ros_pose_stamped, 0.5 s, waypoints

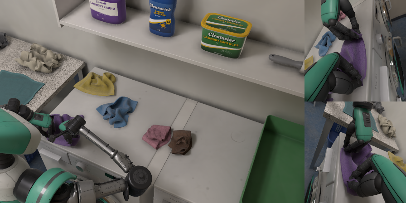R 385 -4 907, 0 0 -100, 42 91 0, 0, tips 17 37 125, 21 51 126, 5 51 124, -12 43 120, -27 49 110. L 382 123 872, 2 -3 -100, -50 86 -3, 0, tips 15 -38 125, 21 -51 126, 6 -52 127, -12 -47 122, -28 -49 109. Base. Camera -224 -719 2066, 62 30 -72, 44 -90 0
right_pose: {position: {x: 0.3848, y: -0.0038, z: 0.9066}, orientation: {x: -0.217, y: -0.976, z: 0.000, w: 0.000}}
right_gripper: {position: 0.0000}
right_thumb: {thumb_x: 0.0166, thumb_y: 0.0371, thumb_z: 0.1246}
right_index: {index_x: 0.0212, index_y: 0.0513, index_z: 0.1258}
right_middle: {middle_x: 0.0050, middle_y: 0.0515, middle_z: 0.1244}
right_ring: {ring_x: -0.0118, ring_y: 0.0434, ring_z: 0.1199}
right_little: {little_x: -0.0274, little_y: 0.0490, little_z: 0.1095}
left_pose: {position: {x: 0.3823, y: 0.1231, z: 0.8717}, orientation: {x: -0.260, y: 0.965, z: -0.015, w: 0.006}}
left_gripper: {position: 0.0000}
left_thumb: {thumb_x: 0.0148, thumb_y: -0.0378, thumb_z: 0.1251}
left_index: {index_x: 0.0211, index_y: -0.0514, index_z: 0.1260}
left_middle: {middle_x: 0.0062, middle_y: -0.0520, middle_z: 0.1269}
left_ring: {ring_x: -0.0123, ring_y: -0.0471, ring_z: 0.1220}
left_little: {little_x: -0.0278, little_y: -0.0491, little_z: 0.1092}
base: {forward: 0.0000, left: 0.0000, turn_left: 0.000}

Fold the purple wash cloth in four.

right_pose: {position: {x: 0.3848, y: -0.0039, z: 0.9066}, orientation: {x: -0.218, y: -0.976, z: 0.001, w: 0.000}}
right_thumb: {thumb_x: 0.0202, thumb_y: 0.0761, thumb_z: 0.1032}
right_index: {index_x: 0.0187, index_y: 0.0287, index_z: 0.1146}
right_middle: {middle_x: 0.0052, middle_y: 0.0429, middle_z: 0.1194}
right_ring: {ring_x: -0.0116, ring_y: 0.0426, ring_z: 0.1194}
right_little: {little_x: -0.0276, little_y: 0.0491, little_z: 0.1096}
left_pose: {position: {x: 0.3886, y: 0.1319, z: 0.9015}, orientation: {x: -0.270, y: 0.963, z: 0.001, w: 0.003}}
left_thumb: {thumb_x: 0.0201, thumb_y: -0.0789, thumb_z: 0.1023}
left_index: {index_x: 0.0188, index_y: -0.0275, index_z: 0.1140}
left_middle: {middle_x: 0.0048, middle_y: -0.0374, middle_z: 0.1190}
left_ring: {ring_x: -0.0123, ring_y: -0.0474, ring_z: 0.1220}
left_little: {little_x: -0.0278, little_y: -0.0494, little_z: 0.1092}
base: {forward: 0.0000, left: -0.0002, turn_left: 0.000}
